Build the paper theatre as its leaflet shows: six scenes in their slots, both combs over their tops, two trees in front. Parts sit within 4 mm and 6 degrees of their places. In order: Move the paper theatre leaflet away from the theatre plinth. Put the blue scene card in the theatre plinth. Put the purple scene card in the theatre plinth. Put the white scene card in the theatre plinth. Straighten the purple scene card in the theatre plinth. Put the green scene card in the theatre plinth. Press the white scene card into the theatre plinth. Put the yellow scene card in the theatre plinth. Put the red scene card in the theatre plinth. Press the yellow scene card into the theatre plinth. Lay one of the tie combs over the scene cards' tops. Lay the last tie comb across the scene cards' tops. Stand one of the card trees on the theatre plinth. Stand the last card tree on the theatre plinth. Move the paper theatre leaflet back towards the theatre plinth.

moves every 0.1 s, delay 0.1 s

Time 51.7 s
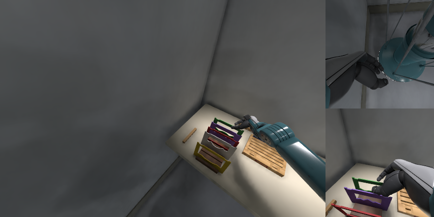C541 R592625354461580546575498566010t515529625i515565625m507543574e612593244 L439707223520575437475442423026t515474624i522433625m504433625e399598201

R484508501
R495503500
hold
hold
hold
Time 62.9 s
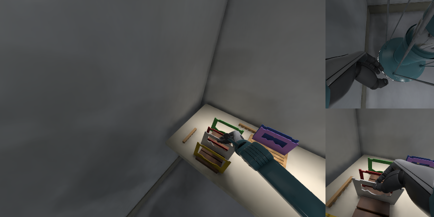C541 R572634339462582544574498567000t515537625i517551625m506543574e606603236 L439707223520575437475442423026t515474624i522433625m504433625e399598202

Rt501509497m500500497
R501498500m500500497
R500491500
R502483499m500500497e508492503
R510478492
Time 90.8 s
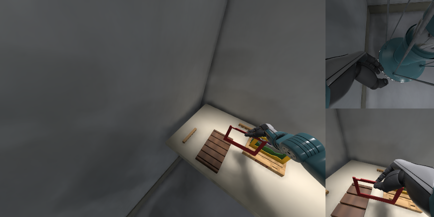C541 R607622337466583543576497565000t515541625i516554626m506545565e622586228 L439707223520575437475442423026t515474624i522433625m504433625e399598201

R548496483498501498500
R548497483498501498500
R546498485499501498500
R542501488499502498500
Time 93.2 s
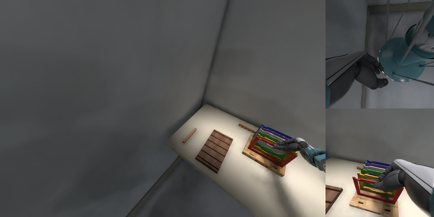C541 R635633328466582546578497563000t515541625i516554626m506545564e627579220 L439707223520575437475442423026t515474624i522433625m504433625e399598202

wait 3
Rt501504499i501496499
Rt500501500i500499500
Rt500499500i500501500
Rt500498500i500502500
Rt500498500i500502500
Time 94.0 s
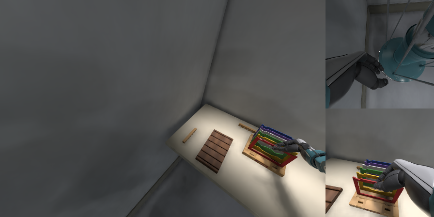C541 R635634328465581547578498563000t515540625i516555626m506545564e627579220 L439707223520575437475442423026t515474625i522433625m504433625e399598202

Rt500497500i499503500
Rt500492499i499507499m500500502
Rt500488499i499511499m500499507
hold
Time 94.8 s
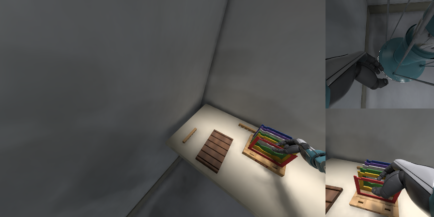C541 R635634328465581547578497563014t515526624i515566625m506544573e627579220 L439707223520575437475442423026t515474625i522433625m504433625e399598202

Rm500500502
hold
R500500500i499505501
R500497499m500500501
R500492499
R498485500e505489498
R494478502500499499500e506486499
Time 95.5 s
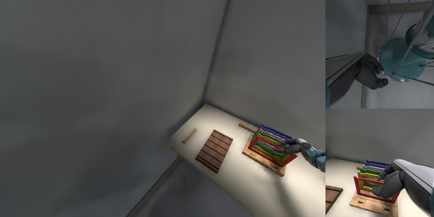C541 R635632328465581547578497563015t515526624i515569626m506544574e627578219 L439707223520575437475442423026t515474624i522433625m504433625e399598202

R488479505500495496500i500498499
R479489509500490491500
R471497513500487488500
R467499514500485488500i500499500
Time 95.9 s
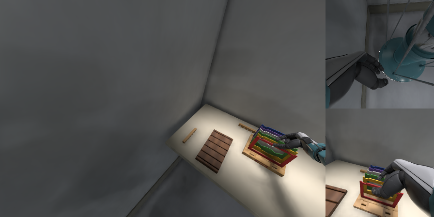C541 R630625330467584544573492568015t515526624i515568625m506544574e629575220 L439707223520575437475442423026t515474624i522433625m504433625e399598202

R464500515500485488500
R461503516499485487500
R460505516499485487500
R466505514500486487500
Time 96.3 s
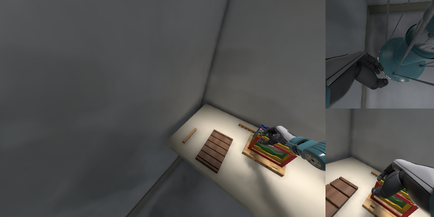C541 R615625336475589537554481582015t515526624i515567625m506544574e626580226 L439707223520575437475442423026t515474625i522433625m504433625e399598202

R470506512500486488500
R471507512500485488500
R470509513500485487500
R469511513500485487500
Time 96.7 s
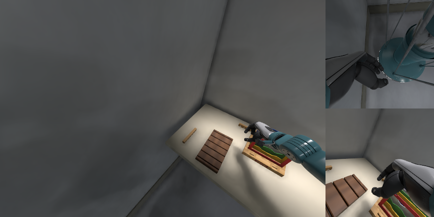C541 R602628341484593532531473591015t515526624i515567625m506544574e622585233 L439707223520575437475442423026t515474624i522433625m504433625e399598202

R467511513500486488500
R466511513500486488500
R466512513500485487500
R466512513500485487500
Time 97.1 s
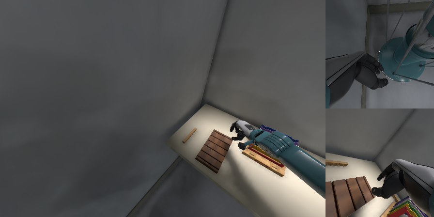C541 R588633347496595530505470595015t515526624i515567625m506544574e616589242 L439707223520575437475442423026t515474624i522433625m504433625e399598202

R466511513499486487500e486502524
R466511513499486487500
R467511514500485488500
R467512513500485488500
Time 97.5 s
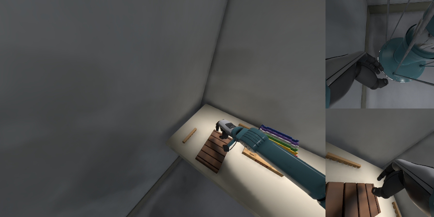C541 R574638353508595530479473594015t515526624i515567625m506544574e610591252 L439707223520575437475442423026t515474625i522433625m504433625e399598202

R467511513500486487500
R466512513500486487500
R466512513500485488500
R466512512499485488500
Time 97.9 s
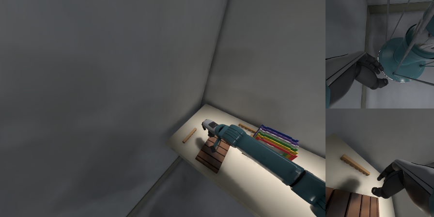C541 R561643358519593533455479587015t515526624i515567625m506544574e601592262 L439707223520575437475442423026t515474624i522433625m504433625e399598202

R467511512499486487500
R468511512500486487500
R473513510500488490500
R481515507500492493500
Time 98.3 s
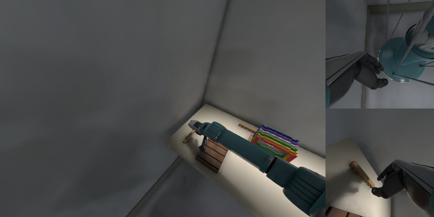C541 R547648364529588537434490575015t515526624i515567625m506544574e590591271 L439707223520575437475442423026t515474625i522433625m504433625e399598202

R490513504500495496500
R496506502500498499500
hold
hold
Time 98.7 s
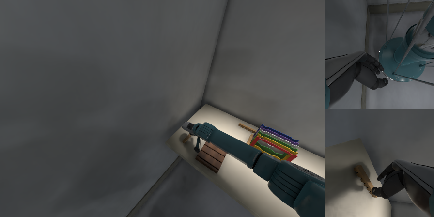C541 R542653366532586539428495569015t515526624i515567625m506544574e584590275 L439707223520575437475442423026t515474624i522433625m504433625e399598202

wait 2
R500509499t500504500i500495500
R500517498
R499516499i500495500
R500511500t501503500i501495500
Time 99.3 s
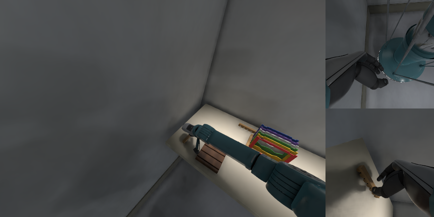C541 R541656366531587539428495569011t515529624i515564626m506544574e582592274 L439707223520575437475442423026t515474625i522433625m504433625e399598202

Rt500503500i500495500
Ri500495500
R500500500t500503500i501495500
R500500500500500501500t500499500i500498499
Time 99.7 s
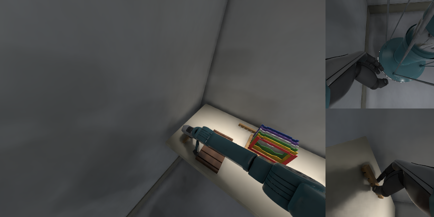C541 R541659366531586539428495569005t515531624i516559626m506544574e581593274 L439707223520575437475442423026t515474624i522433625m504433625e399598202

Rt501504499i501495498m500499499
Rt501506498i501494497m500500497
Ri501495498
R501498500i501495499m500500497
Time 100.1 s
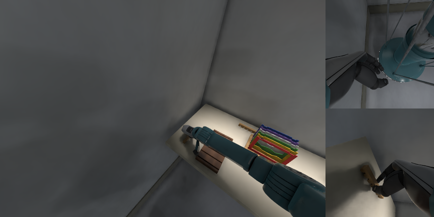C541 R541659366531587539428494569004t515532624i516557625m506544572e581593274 L439707223520575437475442423026t515474624i522433625m504433625e399598202

R504489499m500500497
R511478496m500500497
R527475491m500500497e536487493
R541478486
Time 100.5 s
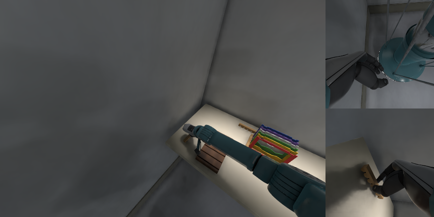C541 R544654365531587539428494569003t515532624i516557626m506544569e585591273 L439707223520575437475442423026t515474624i522433625m504433625e399598202

R549479484m500500497
R550479484
R550479484
R550479484
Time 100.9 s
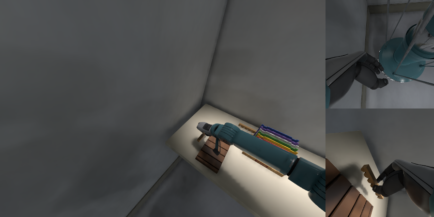C541 R562645359531587540428494569003t515532624i516557626m507544566e604585266 L439707223520575437475442423026t515474625i522433625m504433625e398598202

R549479484
R549479484
R549480483
R550479484
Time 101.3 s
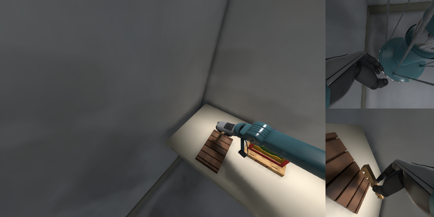C541 R586635351531587539428494569003t515532624i516557626m507544566e621572253 L439707223520575437475442423026t515474625i522433625m504433625e399598202

R549479484
R549479484
R549479484
R550480484
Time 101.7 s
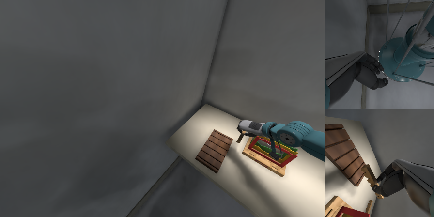C541 R607626344531587539428494569003t515532624i516557626m507544566e629562242 L439707223520575437475442423026t515474625i522433625m504433625e399598202

R551484484
R551488483
R552494483
R552499483
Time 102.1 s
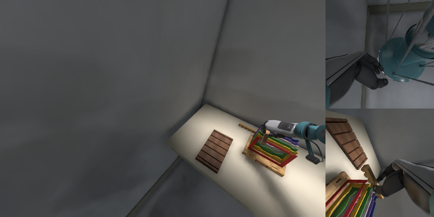C541 R628619337531587539428494569003t515532624i516557626m507544566e632558234 L439707223520575437475442423026t515474625i522433625m504433625e399598202

R552504483e501500492
R550508483e500502498
R540513487500500499500
R526516492
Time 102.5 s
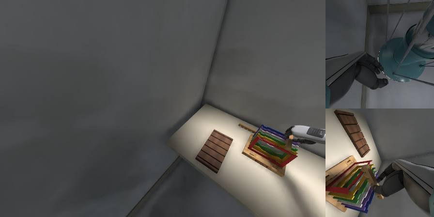C541 R648621330530587539428494569003t515532624i516557626m507544566e633558232 L439707223520575437475442423026t515474625i522433625m504433625e399598202

R512512496
hold
hold
hold
